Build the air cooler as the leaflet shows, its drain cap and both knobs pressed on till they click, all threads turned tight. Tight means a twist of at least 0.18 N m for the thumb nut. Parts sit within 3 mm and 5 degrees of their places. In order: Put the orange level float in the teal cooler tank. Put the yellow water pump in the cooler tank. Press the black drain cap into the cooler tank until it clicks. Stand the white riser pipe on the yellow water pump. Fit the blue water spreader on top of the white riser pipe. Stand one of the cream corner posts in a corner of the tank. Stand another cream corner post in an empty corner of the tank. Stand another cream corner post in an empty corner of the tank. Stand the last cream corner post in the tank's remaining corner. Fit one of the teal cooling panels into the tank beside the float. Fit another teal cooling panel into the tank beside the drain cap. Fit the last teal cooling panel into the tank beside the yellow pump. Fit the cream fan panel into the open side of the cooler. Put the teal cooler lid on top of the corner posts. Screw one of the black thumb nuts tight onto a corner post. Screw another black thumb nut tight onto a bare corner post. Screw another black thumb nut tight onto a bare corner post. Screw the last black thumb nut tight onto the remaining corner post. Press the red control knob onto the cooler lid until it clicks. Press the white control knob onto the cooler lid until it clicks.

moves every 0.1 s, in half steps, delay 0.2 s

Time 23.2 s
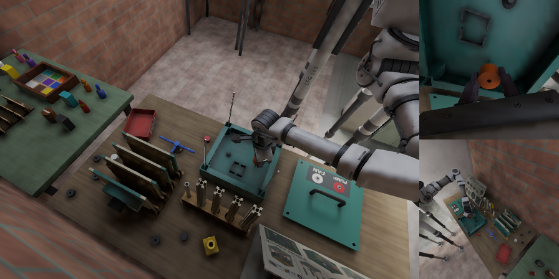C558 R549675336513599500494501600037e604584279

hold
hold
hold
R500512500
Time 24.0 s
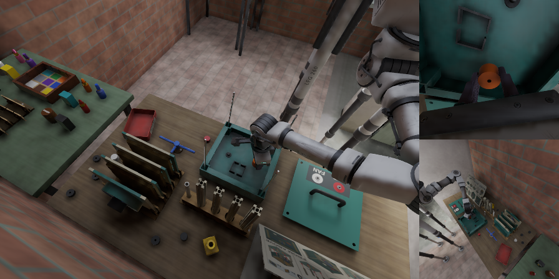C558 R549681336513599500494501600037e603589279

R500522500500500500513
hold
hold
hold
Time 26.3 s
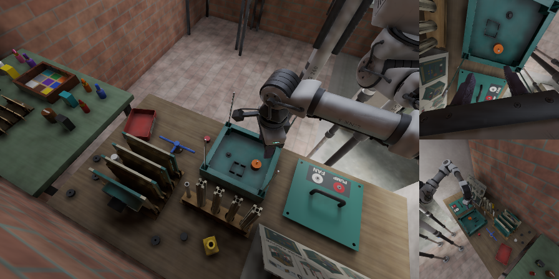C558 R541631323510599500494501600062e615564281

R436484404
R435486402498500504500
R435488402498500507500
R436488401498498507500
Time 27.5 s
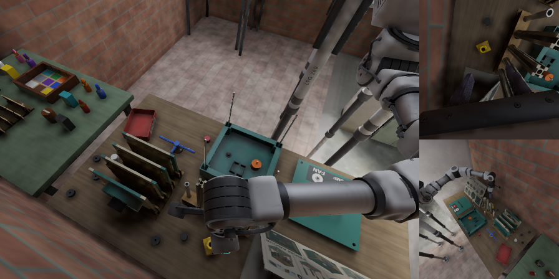C558 R505638267500600501491499600062e595578282

R494614497
R497604500
R500580500
R500556500
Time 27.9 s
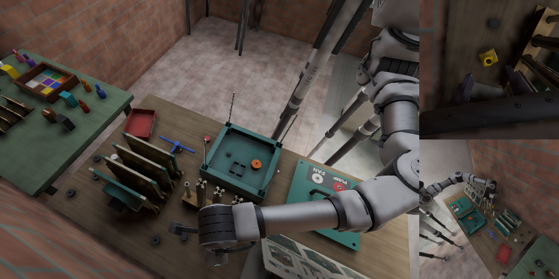C558 R504661265500600500492500600062e592590282

R500528500
hold
R500500500
hold
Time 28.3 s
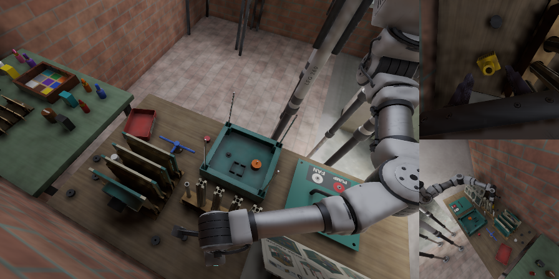C558 R504669265499600500492500600062e592594282

R500500500500498500500
R500504500500492500500
R500508500500486500500
R500512500500482500500
R500512500500478500500
R500512500500476500500
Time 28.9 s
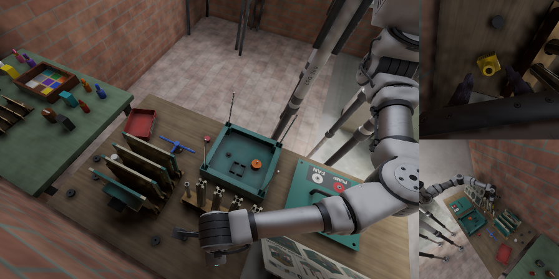C558 R504670265499600500485500599062e592595282

R500514500500476500500
R499514499500476500500
R499516499500478500500
R500522500500484500500
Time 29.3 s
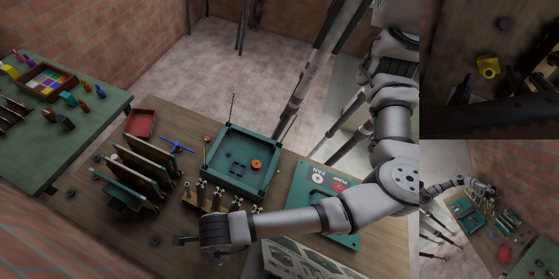C558 R504673265499600500468500595062e591596282

R501532501500490500500
R501542501500494500500
R500542500
R500528500
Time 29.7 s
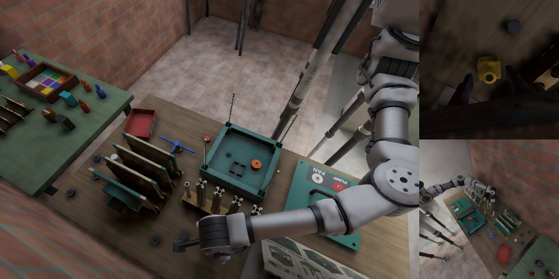C558 R504678265499600500458500591062e591599283

R500512500500500500473
hold
hold
hold
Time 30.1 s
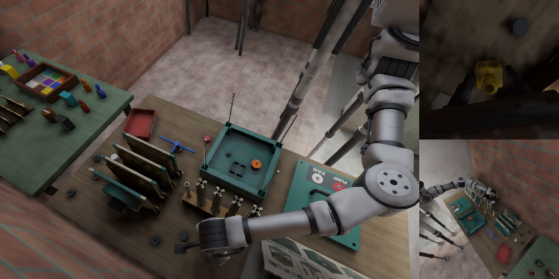C558 R504683265499600500457500591062e590601283

hold
hold
hold
R500500500500500500513
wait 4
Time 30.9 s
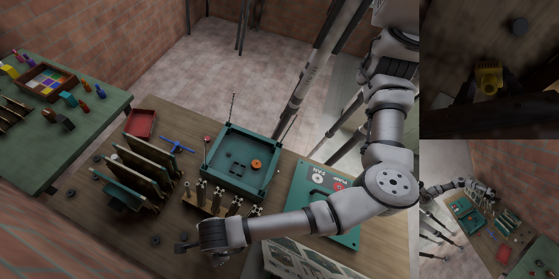C558 R504683265499600500457500591049e590601283

hold
R500492500
R500476500
R500458500
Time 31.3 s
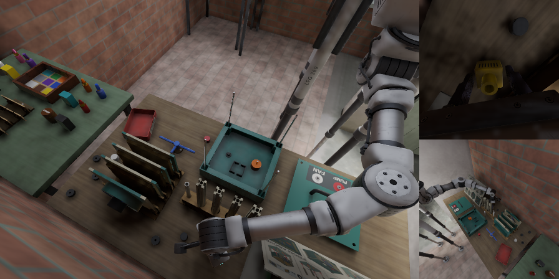C558 R504682265499600500458500591062e590601283

R500442500
R500440500
R500450500
R500470500
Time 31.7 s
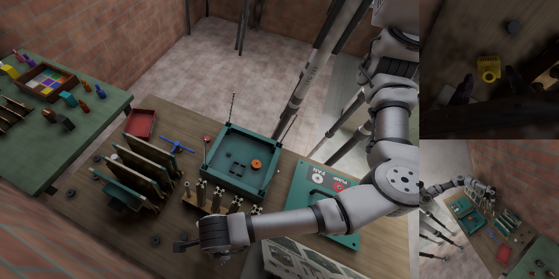C558 R504672265499600500457500590062e592595282

hold
R500498500
hold
hold
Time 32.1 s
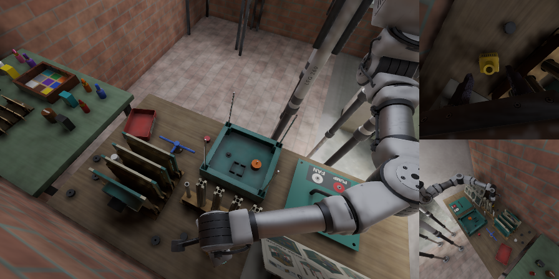C558 R504668265499600500457500591062e592593282

R500516500500496500500
R500536500500492500500
R500552500500492500500
R500556500
R500552500
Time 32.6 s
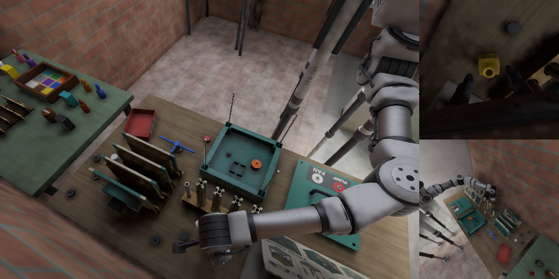C558 R504674265499600500454500589062e591596282

R500542500
R500524500
R500510500500498500473
R500502500
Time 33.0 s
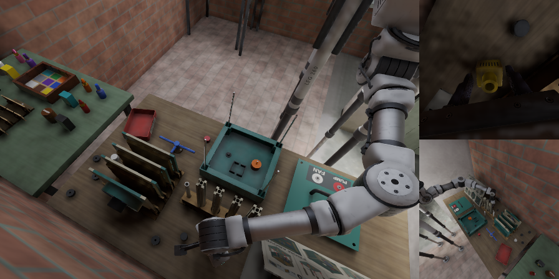C558 R504683265499600500453500589062e590601283

hold
hold
hold
hold
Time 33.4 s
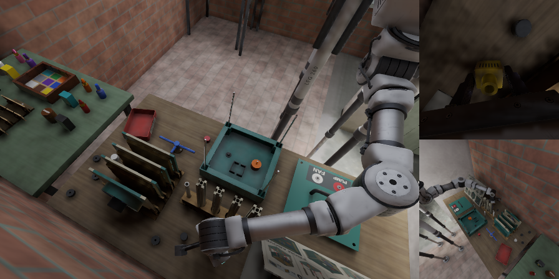C558 R504683265499600500453500588051e590601283

hold
hold
R500500500500500500512
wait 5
R500492500
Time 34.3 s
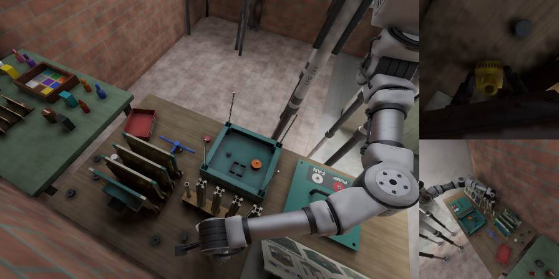C558 R504683265499600500453500588062e590601283

R500476500
R500456500
R500442500
R500440500
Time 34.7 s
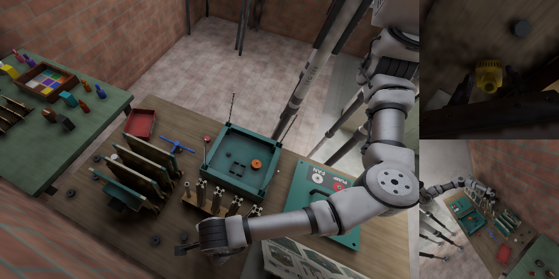C558 R504680265499600500453500588062e591599283

R500450500
R500470500
R500488500
R500498500
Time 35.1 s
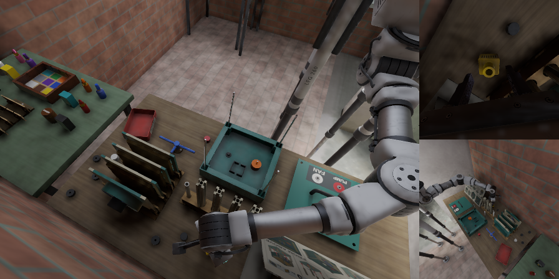C558 R504669265499600500453500588062e592593282

hold
hold
R500518500
R500536500
R500552500500498500500
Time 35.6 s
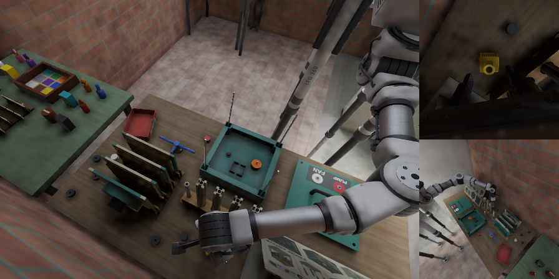C558 R504668265499600500453500588062e592594282

R500556500
R500552500
R499540501
R500524500
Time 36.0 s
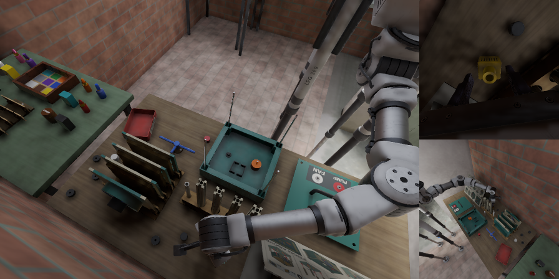C558 R504679265500600500452500588062e590599283

R500510500499500499472
hold
R500500500
hold
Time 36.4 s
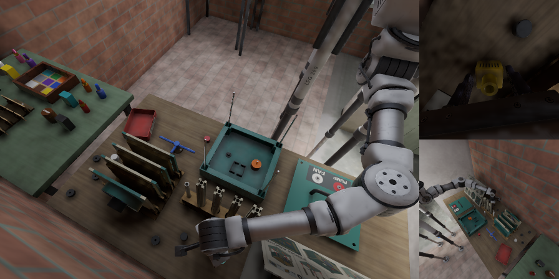C558 R504684265500600500452500588062e589601284

hold
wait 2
R500500500501500501511
hold
R500500500500500500500
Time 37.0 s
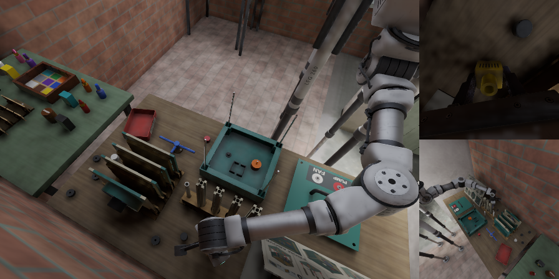C558 R504684265500600500452500588051e590601283

hold
hold
hold
R500492500
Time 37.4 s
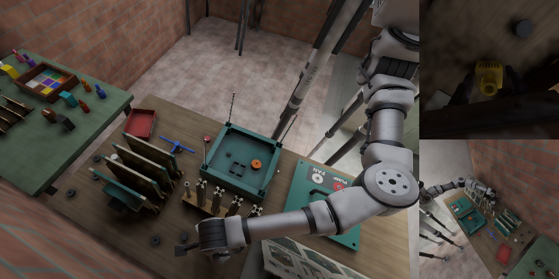C558 R504684265500600500452500588062e590601283

R500478500
R500458500
R500442500
R500440500
R500450500
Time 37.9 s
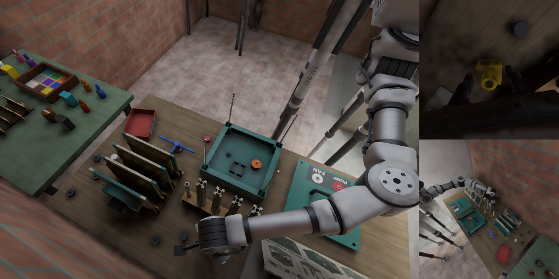C558 R504678265500600500452500588062e591597283

R500470500
hold
hold
hold
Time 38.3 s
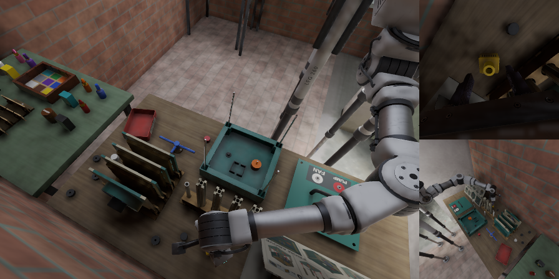C558 R504669265500600500452500588062e592593282

R500500500
R500502500
R500516500
R500534500500502500500
R500550500
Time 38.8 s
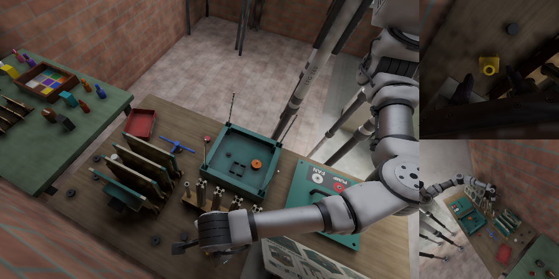C558 R504670265500600500452500588062e591594282

R500556500
R500550500
R500538500
R500524500
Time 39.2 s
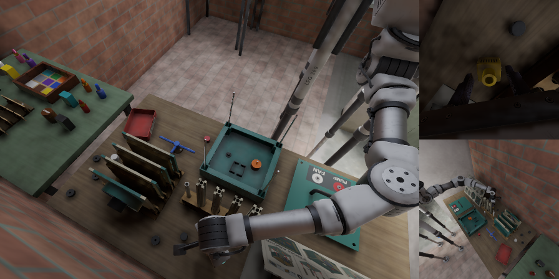C558 R504680265500600500453500588062e590599283

R500512500500500500473
R500502500
hold
hold
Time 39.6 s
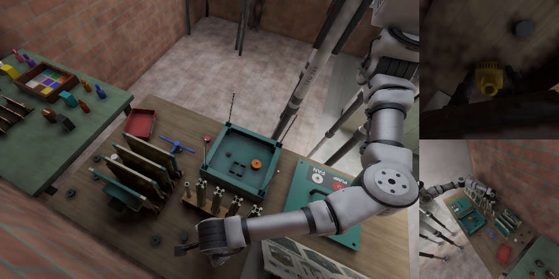C558 R504684265500600500453500588058e589601283

hold
hold
hold
R500498500500500500512
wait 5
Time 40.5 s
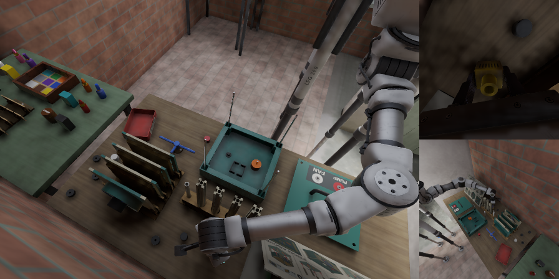C558 R504683265500600500453500588054e590601283

R500494500
R500478500
R500458500
R500442500e509476495
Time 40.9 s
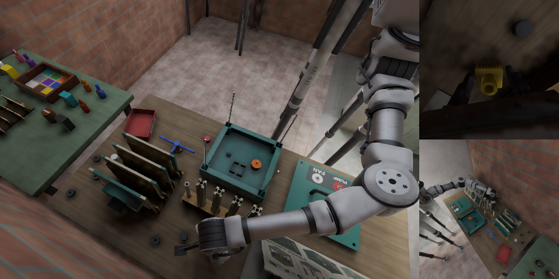C558 R504682265500600500453500588062e590600283

R500442500
R500452500
R500470500
hold
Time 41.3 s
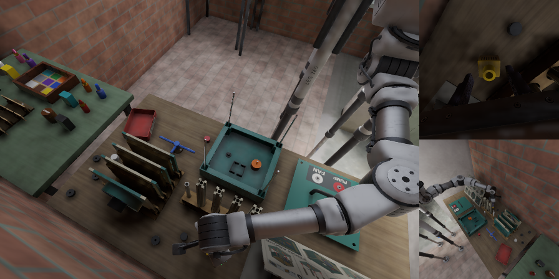C558 R504671265500600500453500588062e592595282

hold
R500500500
hold
R500508500
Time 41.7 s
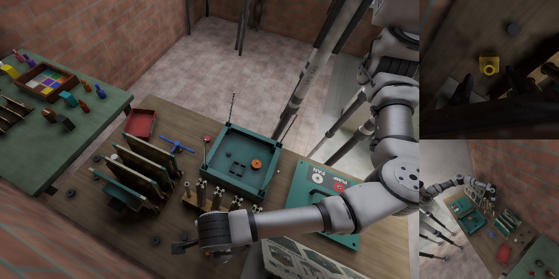C558 R504668265500600500453500588062e592594282

R500524500
R500542500
R500554500
R500556503
R500546500
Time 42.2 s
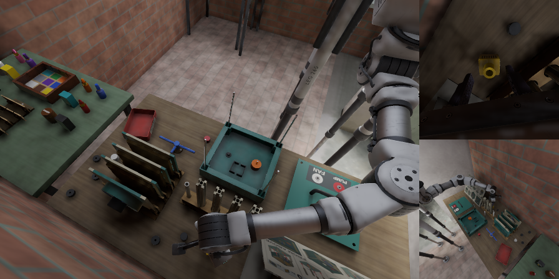C558 R504674265500600500452500588062e591598283

R500532500
R500516500499500501500
R500506500499498501472
hold
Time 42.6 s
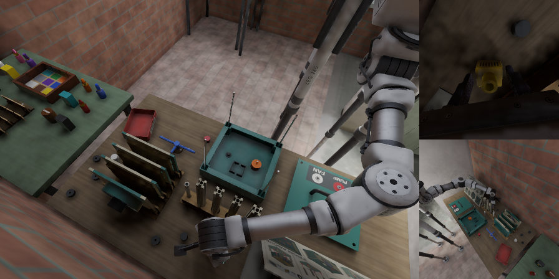C558 R504683265500600500453500588062e590602283

hold
hold
hold
hold
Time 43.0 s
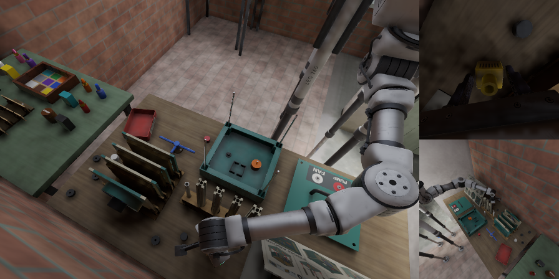C558 R504683265500600499452500588051e590602283

hold
hold
R500500500500500500511
hold
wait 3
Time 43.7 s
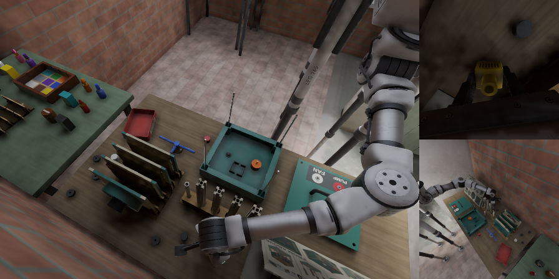C558 R504683265500600499452500588057e590602283

hold
R500492500
R500476500
R500456500
R500440500
